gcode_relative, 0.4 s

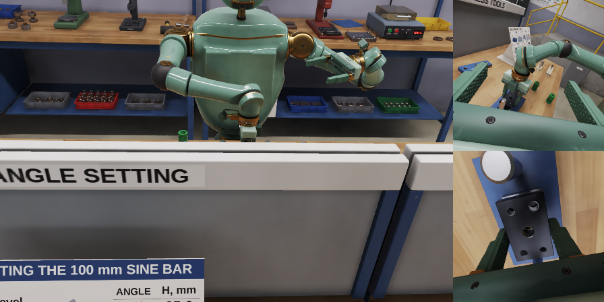R 492 -10 79, 0 -1 -100, -100 3 0, 56. L 423 225 350, 32 -94 -7, -93 -33 13, 110. Base. Camera 1631 -187 806, -84 8 -53, 7 100 4

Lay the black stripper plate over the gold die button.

T1 G91 G1 X0.3 Y0.1 Z-15.5 A0.0 B0.0 C0.0 S45.7
